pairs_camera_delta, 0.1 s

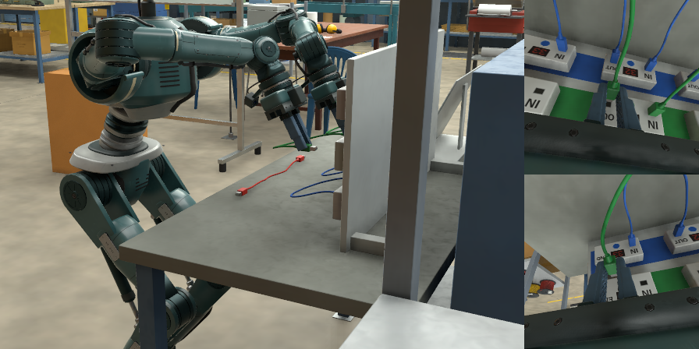R 87 -67 1452, 42 90 5, 46 -26 85, 15. L 200 -100 1567, 42 90 4, 47 -25 85, 15. Base. Camera 555, 0 -96 -29

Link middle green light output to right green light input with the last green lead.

R: position x=+0 y=+0 z=+0 grip=-15 | L: position x=+10 y=+1 z=-5 rotation rx=-0.3 ry=+0.3 rz=-0.2 grip=-15 | base forward=+0 left=+0 turn_left=+0.0
